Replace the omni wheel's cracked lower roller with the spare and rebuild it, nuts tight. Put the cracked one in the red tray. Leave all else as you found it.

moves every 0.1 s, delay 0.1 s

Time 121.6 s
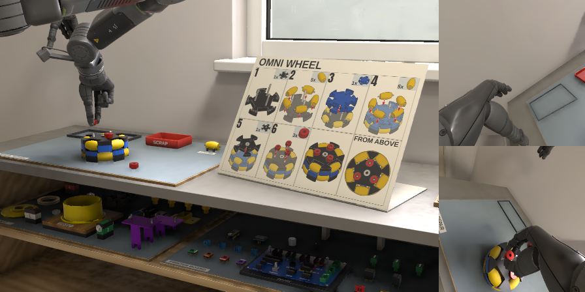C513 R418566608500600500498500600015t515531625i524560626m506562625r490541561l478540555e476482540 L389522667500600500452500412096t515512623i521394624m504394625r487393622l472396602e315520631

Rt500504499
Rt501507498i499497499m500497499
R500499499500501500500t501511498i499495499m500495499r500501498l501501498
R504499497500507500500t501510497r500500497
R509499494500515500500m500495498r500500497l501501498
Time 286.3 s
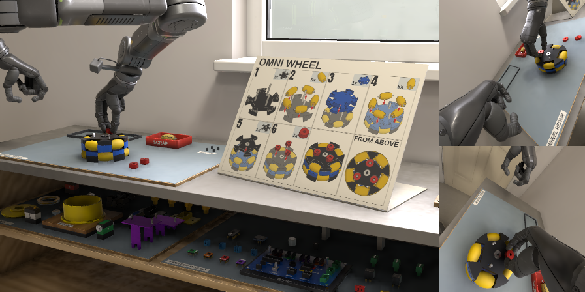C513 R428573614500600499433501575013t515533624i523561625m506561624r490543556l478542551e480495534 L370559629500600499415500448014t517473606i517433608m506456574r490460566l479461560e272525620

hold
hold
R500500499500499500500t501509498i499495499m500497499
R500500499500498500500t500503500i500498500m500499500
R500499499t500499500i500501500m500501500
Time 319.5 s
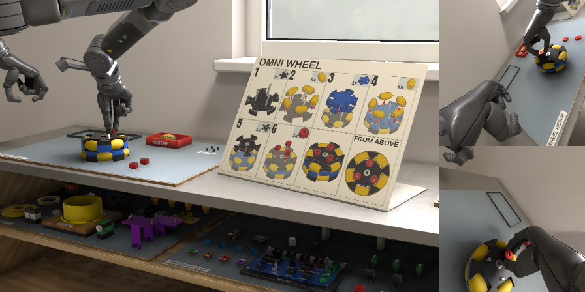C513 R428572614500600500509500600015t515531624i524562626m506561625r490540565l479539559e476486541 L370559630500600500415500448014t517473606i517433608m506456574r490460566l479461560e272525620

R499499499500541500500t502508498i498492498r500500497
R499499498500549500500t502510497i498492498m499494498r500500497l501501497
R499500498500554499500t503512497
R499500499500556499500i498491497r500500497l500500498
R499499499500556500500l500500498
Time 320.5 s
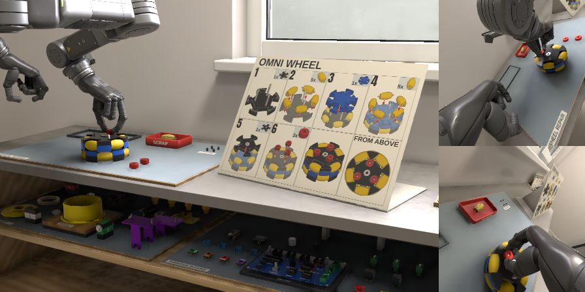C513 R428573614500600500595500468013t515532624i524560625m506560625r490541557l479540552e452499567 L370559630500600500415500448014t517473606i517433608m506456574r490460566l479461560e272525620

R500499500500556500500t502512496m500495498r500501499e482503510
R500499499500556500500i498491497r500501499l500501499
R501499499501556500500t503510497i498492497r500501499
R501499499501556501500
R501499499501555501500
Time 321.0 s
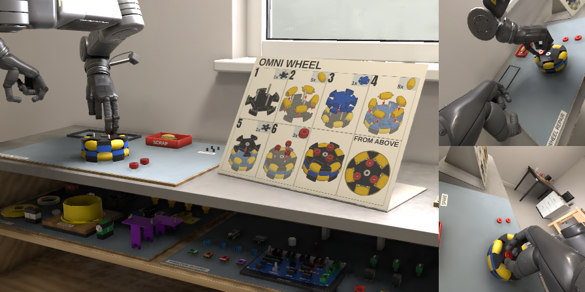C513 R428572614501600500521500402013t515532623i524560626m506560625r490542556l478542551e444501571 L370559630500600500415500448014t517473606i517433608m506456574r490460566l479461560e272525620

R501499499500556500500
R501499498500556500500t502512497i498491497
R501499498500552500500e532502477
R501499498501546500500
R500499498501537500500
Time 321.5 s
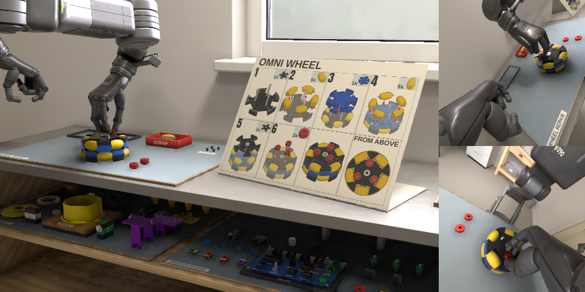C513 R428573614500600500430500429013t514532624i524560625m506559625r490543556l478542551e456506563 L370559630500600500415500448014t517473606i517433608m506456574r490460566l479461560e272525620

R500499498501529501500t504510497m500496498
R500499499500523501500t504509498i499493498m500497499
R500499499500521500500t504508498i499494498
R500499499501519500500t505508498
R500499498501519500500t505507498i499495498m500497499
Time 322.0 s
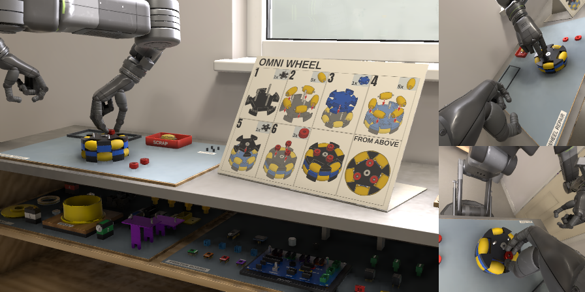C513 R428572614500600499403500474013t513531624i524559625m506560625r490543556l478542551e467506552 L370559630500600499415500448014t517473606i517433608m506456574r490460566l479461560e272525620

R500499498500519500500t505506498m500498499
R500499499500519500500t505506499
R500499499501519500500t506510498m500496499l500500501
R501498499501519500500t506513497i498493498m500495498
R501498499500519501500t507514496m500494498
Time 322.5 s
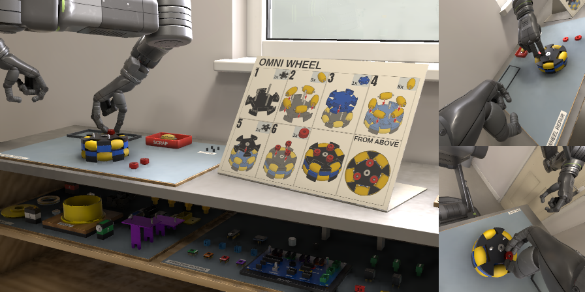C513 R428573614501600500400501509014t513531624i524559625m506560625r490543556l478542551e473505544 L370559630500600499415500448014t517473606i517433608m506456574r490460566l479461560e272525620

R500499499500519501500t507511497l501500500
R500499499500519500500t507509498i498493498m500496498
R500499499500519500500t507507498i498494498
R500499499501519500500t506506499i498495499m500497499
R500499499501520499500t502504499i499498499m500498499r500500501
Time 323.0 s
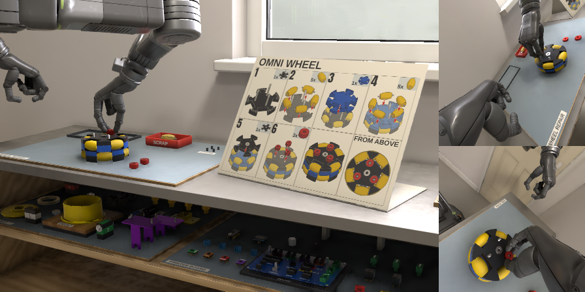C513 R428572614500600499409500542014t516531624i524559625m506561625r490543556l478542551e477502538 L370559629500600500415500448014t517473606i517433608m506456574r490460566l479461560e272525620

R501499499500519499500t500507498i499497499m500495498l500499501
R501499500500519500500e502483497
R501499500500519500500t501508498m499493497
R500499499500518500500t502510497i500497499m499492497r499501499l500501499
R500499499500512500500
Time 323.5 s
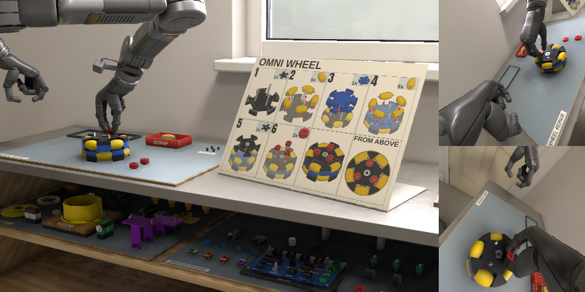C513 R428572614501600500429501571014t515531624i523558625m507562626r490542557l478541552e479494535 L370559630500600500415500448014t517473606i517433608m506456574r490460566l479461560e272525620

hold
Rt504510497
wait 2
Rt502505499i500499500m500496499
Rt500500501i500499500m500499500
Rt500499500i500501500m500501500
Rt500499500i500502500m500502500
Rt501498500i500503500
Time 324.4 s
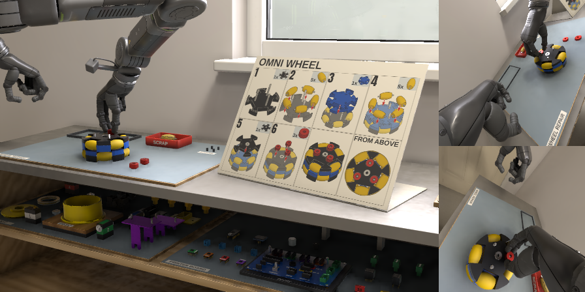C513 R428572614500600500437501578016t514530624i524558625m507564626r489543556l478542551e479491535 L370559629500600500415500448014t517473606i517433608m506456574r490460566l479461560e272525620

Rt501497500i500503500m500503500
Rt501494500i500509500m500505499r500498503l501498502
Rt500496500i500509500r500499503l500499503
Rt500498500r500498506l501498505
Rr500500504
Rr500500502
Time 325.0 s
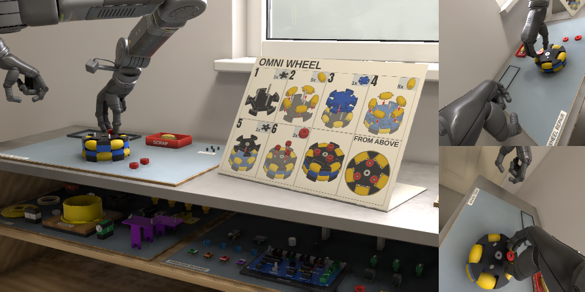C513 R428572614500600500437501578029t514524624i524568625m507570625r490542560l478540554e479491535 L370559629500600500415500448014t517473606i517433608m506456574r490460566l479461560e272525620

Rr500500502l500500502
hold
Rr500500502l500500502
Rr500500502
R500497499t501498500i500502500m500501500l501500501
R500494499
R500489498501498500500r500499501l501500501
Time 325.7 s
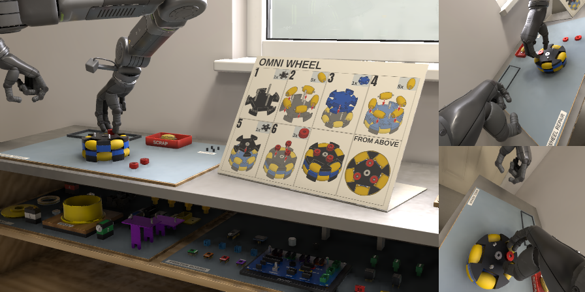C513 R428572614500600500437501578032t515523624i524570625m507570625r490541565l478539559e479491535 L370559629500600500415500448014t517473606i517433608m506456574r490460566l479461560e272525620

R502485496501494501500
R505484494500486501500
R510486490499477500500
R513490486500468500500
R516495483500461500500
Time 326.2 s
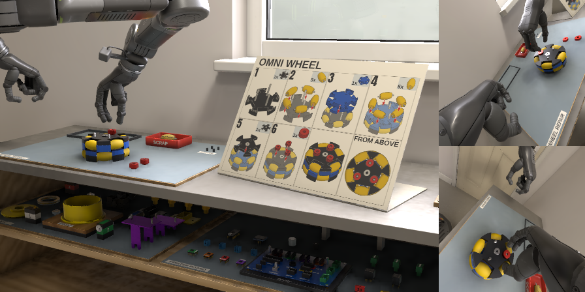C513 R431565611500600500419500559033t515522624i524571625m507571625r490540566l479539560e481493532 L370559629500600500415500448014t517473606i517433608m506456574r490460566l479461560e272525620

R517498482500456500500
R517499482500454500500
R517500482500454500500
R517500482499455499500
R518499481499454499500
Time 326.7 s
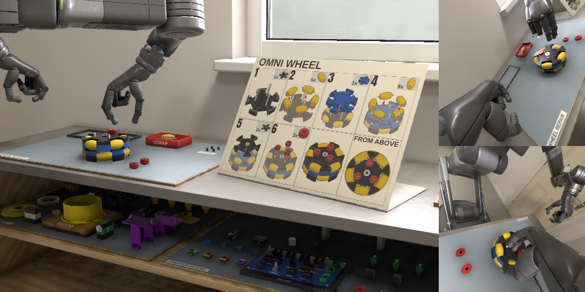C513 R440565602499600501401500484033t515522624i524571625m507571625r490540566l479539560e479500535 L371559630500600500415500448014t517473606i517433608m506456574r490460566l479461560e272525620

R518499481499454499500
R518500481500454499500
R518500482500454499500e492492513
R516503484500454499500
R513507487500454498500e492490513
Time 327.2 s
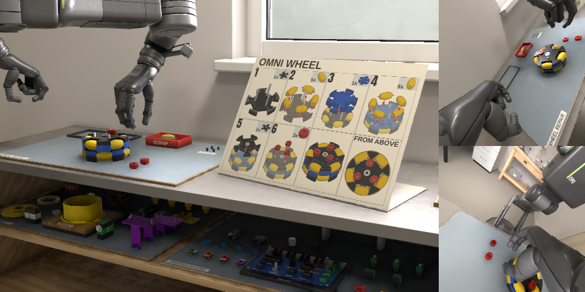C513 R450565593499600501445500416033t515522624i524571625m507571625r490540566l479539560e475499543 L371559629500600500415500448014t517473606i517433608m506456574r490460566l479461560e272525620

R509513490500454498500e491489515
R505517495500454498500
R503520497500457499500
R501519498500463499500
R500515499500471499500
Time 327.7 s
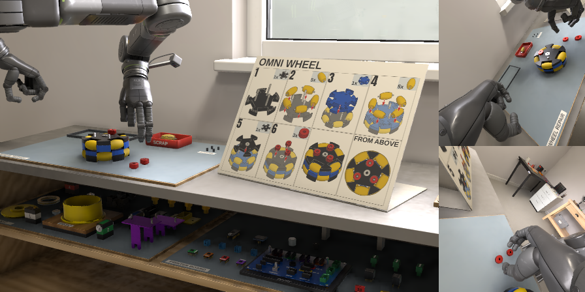C513 R453573590499600500522500402033t515522624i524571625m507571625r490540566l479539560e471496548 L370559630500600499415500448014t517473606i517433608m506456574r490460566l479461560e272525620

R499509500500481499500
R500504499500490500500
R501501499500496500500
R501500499
hold
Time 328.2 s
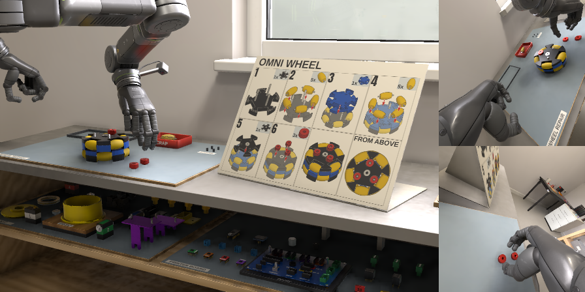C513 R453577590500600500546500411033t515522624i524571625m507571625r490540566l479539560e470497550 L370559629500600500415500448014t517473606i517433608m506456574r490460566l479461560e272525620

R500499499500499500500
hold
hold
hold
R499506499
R498512499
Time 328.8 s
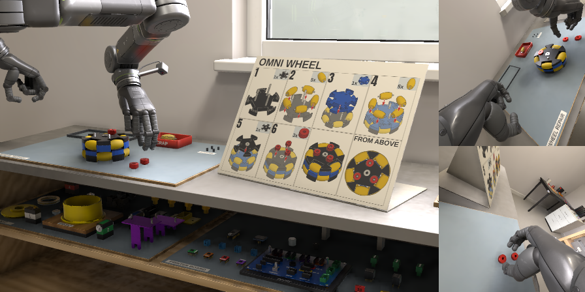C513 R453577590500600500547500412033t515522624i524571625m507571625r490540566l479539560e470497550 L370559629500600500415500448014t517473606i517433608m506456574r490460566l479461560e272525620

R498518499
R499520499
R499515499
R500508499
R500502499
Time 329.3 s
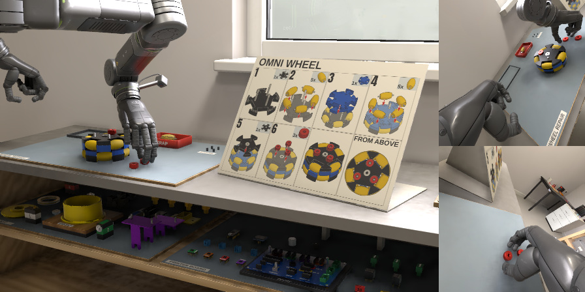C513 R452586589500600499547500412033t515522624i524571625m507571625r490540566l479539560e468502551 L370559630500600500415500448014t517473606i517433608m506456574r490460566l479461560e272525620

hold
hold
hold
Rt500506500i500495500m500495500
Rt500510500i500490500
Rt500505500i500493500m500495500
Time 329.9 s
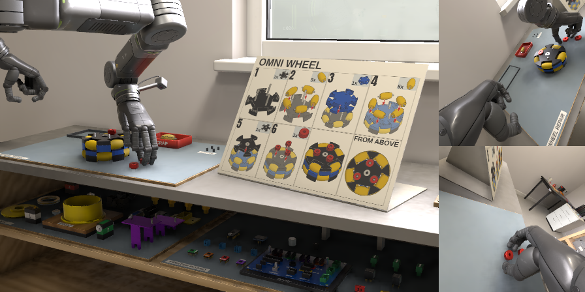C513 R452586589500600500547500412028t515525624i524568625m507568625r490540566l479539560e468502551 L370559630500600500415500448014t517473606i517433608m506456574r490460566l479461560e272525620

Rt500504500i500495500m500495500
Rt500500499i499500500m500499500
Rt500506498i499497499m499497498r500500499l500500499
Rt501511497i499494498m499495498r500500497l500500497
Rt500507499i500496499m500497499
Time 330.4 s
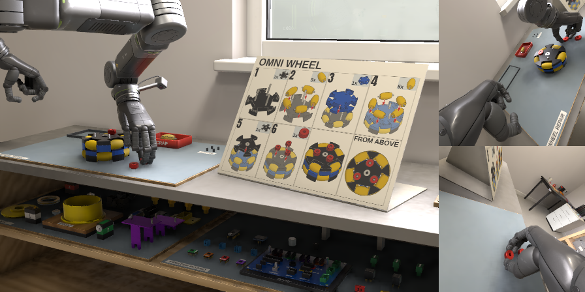C513 R452586589500600500547500412016t515532623i523562625m506563624r490540565l479539559e468502551 L370559630500600500415500448014t517473606i517433608m506456574r490460566l479461560e272525620

Rt500505499r500500497l501500497
Rt500506499i499496499r500500497
Rt501508498m500497499l501501498
Rr500500497l500500498
Ri499495499m500496499l500500498
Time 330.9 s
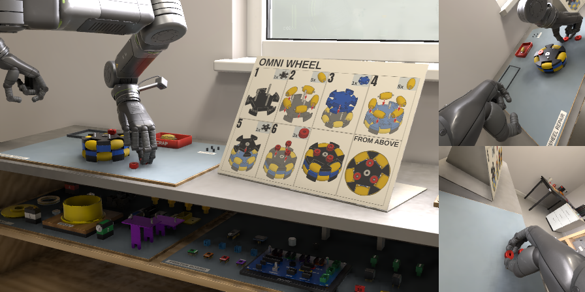C513 R452586589500600500547500411015t515532624i524561625m506563625r490540561l479540555e468502551 L370559630500600500415500448014t517473606i517433608m506456574r490460566l479461560e272525620

Rt501508498r500501497l500500498
R500497499
R500491499r500501498l500501498
R500482499
R500478499
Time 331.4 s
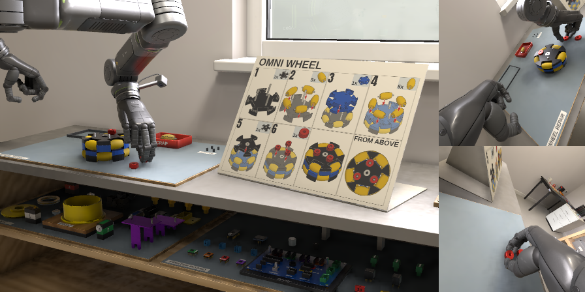C513 R452584589500600500547500411014t515532624i524561625m507562625r490541557l478541552e469502551 L370559630500600500415500448014t517473606i517433608m506456574r490460566l479461560e272525620

R500480499r500501499l500501499
R500486499
R500491499
Rt502509498r499501499
hold
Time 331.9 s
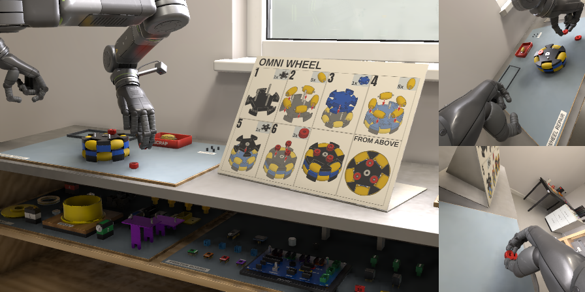C513 R452577589500600500547500412014t515532624i524561625m507562625r490542556l478542551e470497550 L370559630500600500415500448014t517473606i517433608m506456574r490460566l479461560e272525620

R500499499
hold
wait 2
R500494499
R500488499
R499481500501498500500e500485500
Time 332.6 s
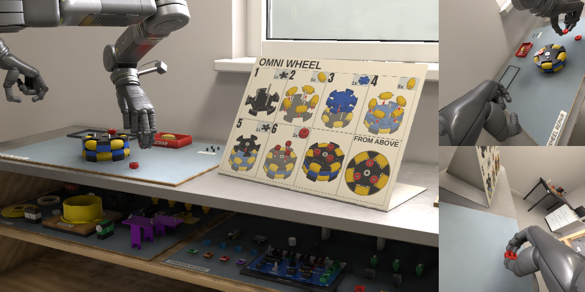C513 R452576589500600500547500412014t516532624i524561625m507562625r489543556l478542551e470497550 L370559630500600500415500448014t517473606i517433608m506456574r490460566l479461560e272525620

R497478501500494500500e498477501
R493479503500483500500e494474505
R489486505500473500500e493480506
R485493507500464500500e493485506
R483497508500458500500t501510497m499496498
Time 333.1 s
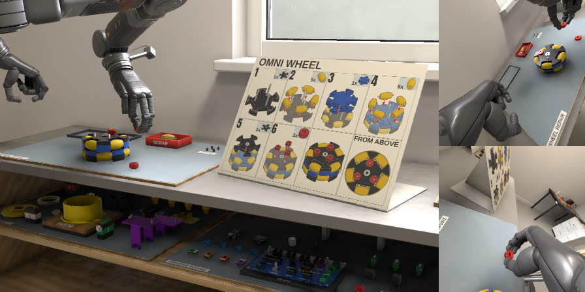C513 R450567591500600500566500425014t516532624i524561625m507562625r489543556l478542551e468486551 L370559629500600500415500448014t517473606i517433608m506456574r490460566l479461560e272525620

R483498509500455500500t501511496i499494498m499495498
R482499509500455500500t501513496i499493498m500494498
R482499509500455500500r500501500e502496497
R482499509500454500500i499492498m500494498e503495495
R483499509500455500500
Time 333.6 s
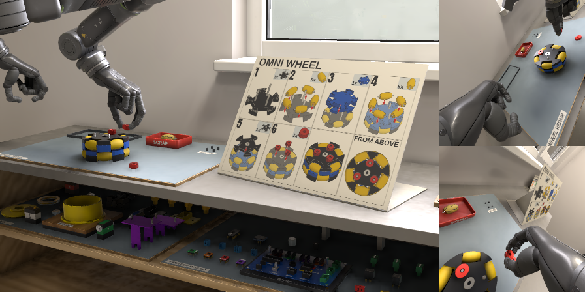C513 R440566596500600500600500495013t516533624i524561625m506562625r489543556l478542551e467482552 L370559630500600499415500448014t517473606i517433608m506456574r490460566l479461560e272525620

R483499509501456500500
R483499509501455500500
R483499508500455500500
R483499509500455501500
R483499509500456501500
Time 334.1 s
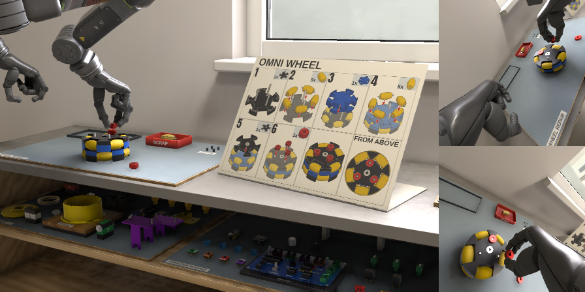C513 R431566601501600499571500570013t515533624i524561626m506562625r490543556l478542551e470478547 L370559630500600500415500448014t517473606i517433608m506456574r490460566l479461560e272525620

R483499509501455501500e517506477
R483498509501455501500e516514478
R485499508500457501500e512511483
R486498508501461501500e506505491
R489500506501472501500e503504497
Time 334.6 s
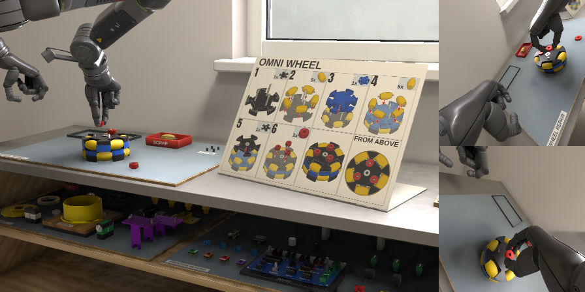C513 R422566606501600499498501600013t515533624i524561626m506562625r490543556l478542551e476480538 L371558630500600500415500448014t517473606i517433608m506456574r490460566l479461560e272524619

R494498505500483501500
R497497503500491501500t502510497i499494498m500496498
Rt501508498i499495498m500497499
R500500498500499501500
hold
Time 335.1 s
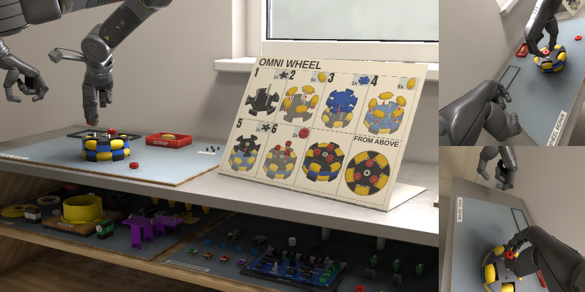C513 R418566608501600500467500594014t515533624i524561625m506562625r490543556l478542551e476479538 L370559630500600500415500448014t517473606i517433608m506456574r490460566l479461560e272525620

Rt501509497
R500499500
hold
Rt502509498
hold
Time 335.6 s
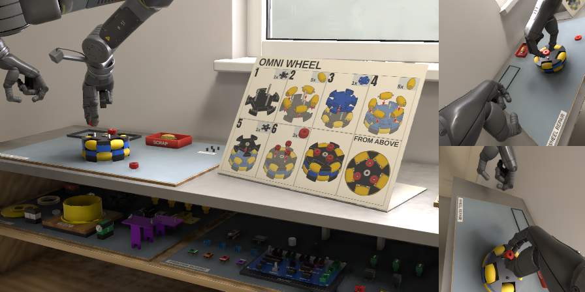C513 R418566608500600500467500594014t515533624i524561625m506562625r490543556l478542551e476479538 L370559630500600500415500448014t517473606i517433608m506456574r490460566l479461560e272525620

hold
R500504499
R500509499
R501511499
R501509500
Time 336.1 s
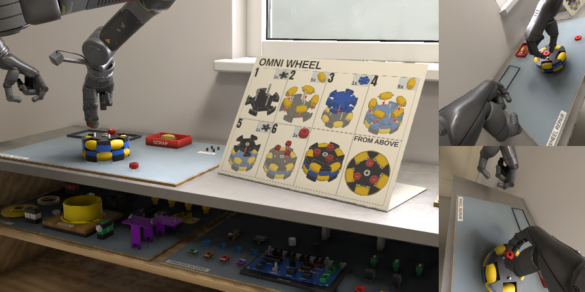C513 R418568608500600500467500594014t516533624i524561625m506562625r490543556l478542551e476481538 L370559629500600500415500448014t517473606i517433608m506456574r490460566l479461560e272525620

R500506499t501510497i498494498m500495498
R499503499
R500501499t501511497
hold
hold
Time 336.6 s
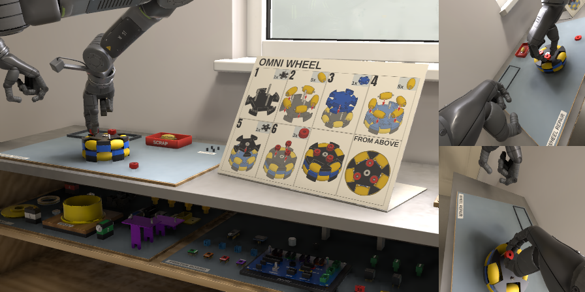C513 R419572609500600500467500594014t516532624i523561625m506562625r490543556l478542551e477484539 L370559629500600500415500448014t517473606i517433608m506456574r490460566l479461560e272525620

R500500499500501500500
R500501499500502500500
R500501499500504500500
R500501499500507499500
R500501499500515499500
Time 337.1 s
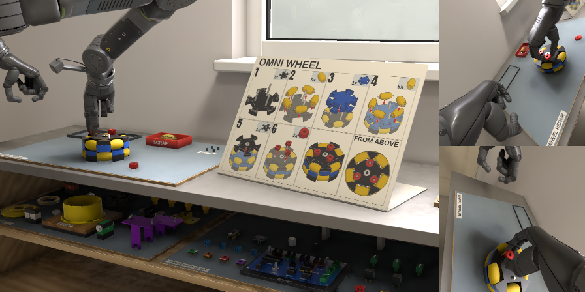C513 R419572609500600500470500595014t515532624i523561625m506562625r490543556l478542551e477485539 L370559629500600500415500448014t517473606i517433608m506456574r490460566l479461560e272525620

R500500499500523500500t502513496i499494498
R500501498500533500500t502514495i499493498m500495498
R500501498500542500500e488519520
R499501499500549500500t502513496
R499500499500554499500
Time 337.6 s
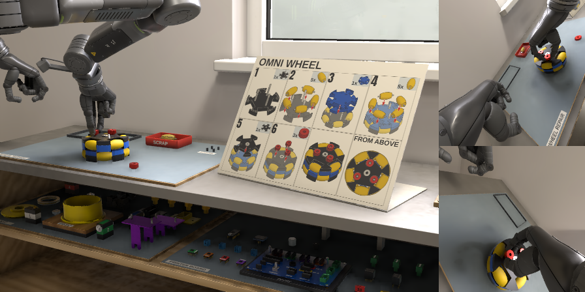C513 R419572608500600500517500598013t515533624i524561625m506562625r490543556l478542551e475493542 L370559629500600500415500448014t517473606i517433608m506456574r490460566l479461560e272525620

R499500499500557499500
R499501499500557499500
R499501499500557500500e465512533
R499501499499557500500e463500532
R499501499499557500500e464486529
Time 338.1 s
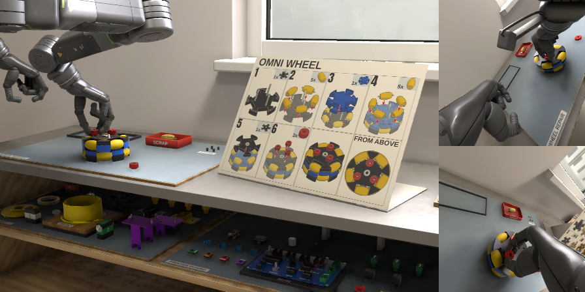C513 R418572609499600501592500539013t514533624i523560625m506562625r490543556l478542551e460502560 L370559630500600500415500448014t517473606i517433608m506456574r490460566l479461560e272525620

R500500499499558499500e466482525
R500500499500557500500e473488518
R500500499500557500500e480497512
R500500499500557500500t504513496e486502507
R500500499500556501500
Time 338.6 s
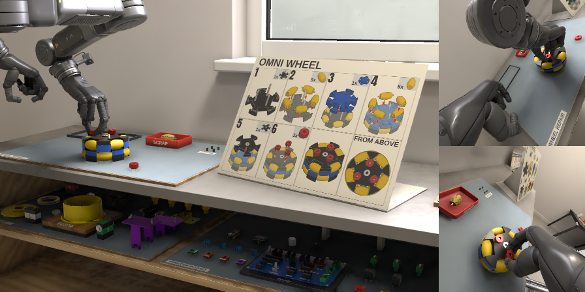C513 R418572609500600501580500440013t514533624i524560625m506562625r490543556l478542551e445497571 L370559630500600500415500448014t517473606i517433608m506456574r490460566l479461560e272525620

R500500499500557501500
R500501499500557501500
R501500499500557500500
R501500499501557500500
R501501499501556501500
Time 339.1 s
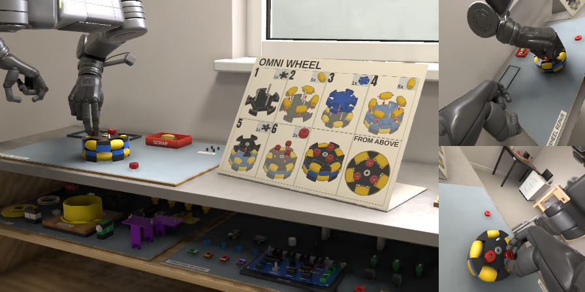C513 R419572609501600500490500401013t516533624i524561625m506562625r490543556l478542551e447503569 L370559630500600500415500448014t517473606i517433608m506456574r490460566l479461560e272525620

R501500499501557501500e535503473
R501501499501557501500
R501501499501557501500
R501500498501557501500
R501500498501556500500
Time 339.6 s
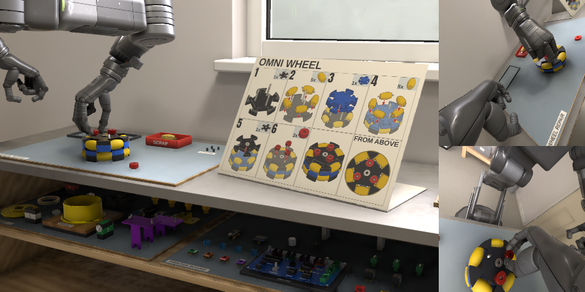C513 R419572609501600500410501457013t516533624i524561625m506562625r490543556l478542551e465504554 L370559629500600500415500448014t517473606i517433608m506456574r490460566l479461560e272525620

R500501498501552500500
R500500499501547501500
R500500499501538501500e513481480
R499500499501528501500
R499500499501516500500
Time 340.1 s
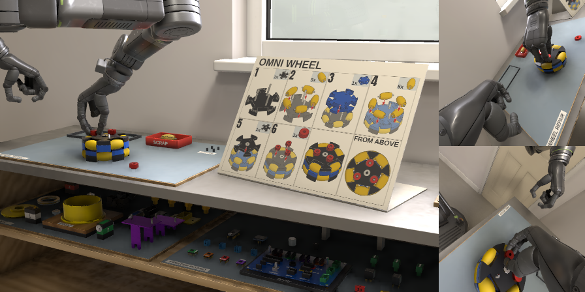C513 R419572609500600500410500543013t516533624i524561625m506562625r490543556l478542551e478498538 L370559629500600500415500448014t517473606i517433608m506456574r490460566l479461560e272525620

hold
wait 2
Rt501507498i499496499m500498499
R499500499500499500500t500499500i500499500m500499500
R499499499500498500500i500501500m500501500
R499498499500497500500t500499500i500502500m500502500
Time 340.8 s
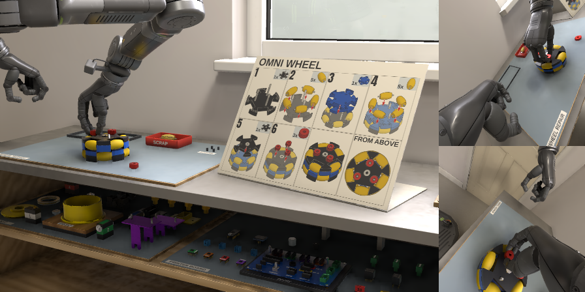C513 R419572609500600500416500555015t515531624i524561625m506562625r490543556l478542551e478495537 L371559629500600500415500448014t517473606i517433608m506456574r490460566l479461560e272525620

R500498499500495500500t500499500i500503500m500503500
R499497499501492500500t501498500i500503500m500503500
R499497499501485500500t500494500i500507500m500505500r500498504l500499503
R500498499500477499500m500505500r500499503
R501498500500468499500r500498507l501498506
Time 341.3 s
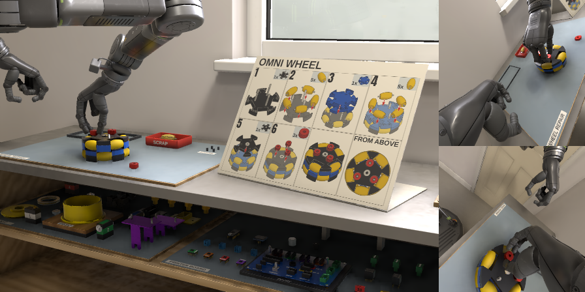C513 R418572609500600500410500543023t516528624i524565625m506566625r490543557l478541551e478497538 L370559629500600500415500448014t517473606i517433608m506456574r490460566l479461560e272525620

R501498500500459500500r500500504l501499503
R500498499500451500500r500500504l500501503
R499498500500446500500r500500502l500500502
R499498500500443500500r500500502
R499499500500444499500
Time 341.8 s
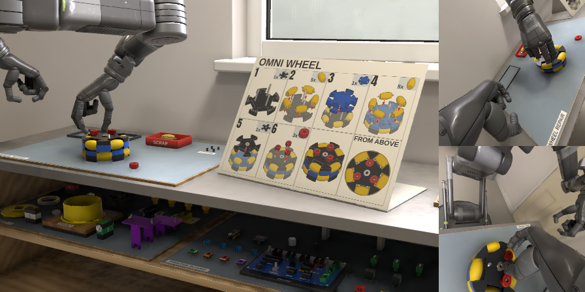C513 R419571609500600501405500467030t515524624i524570625m506570625r490541564l478540557e468504551 L371559630500600500415500448014t517473606i517433608m506456574r490460566l479461560e272525620

R499499499500443499500r500499501l501500501
R500499499500443499500r500499501l501500501
R501499499500443499500
R501499499500444498500r500500501l500499501e472488519
R500499499501444498500
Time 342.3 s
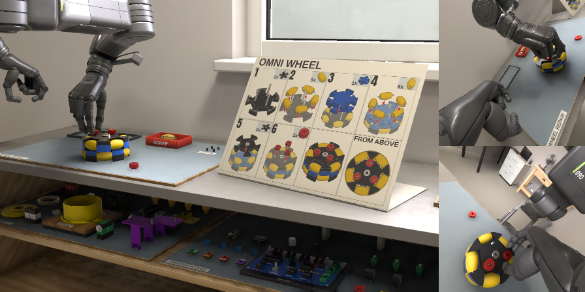C513 R418571609499600500479500402031t515524624i524570625m506570625r490540565l479540559e450503567 L370559630500600500415500448014t517473606i517433608m506456574r490460566l479461560e272525620

R500499499501443499500
R501500499500443499500
R501499499500443499500
R500499499500444499500
R500499499500444500500
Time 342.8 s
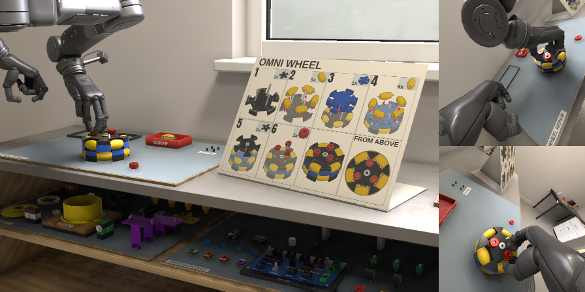C513 R418571609500600500573500432031t515524624i524570625m506570625r490540566l478539560e444495571 L370559630500600499415500448014t517473606i517433608m506456574r490460566l479461560e272525620

R500499498500445500500
R501499498500444500500
R501500498500444500500e525488482
R501500498500444500500
R501500498500444500500
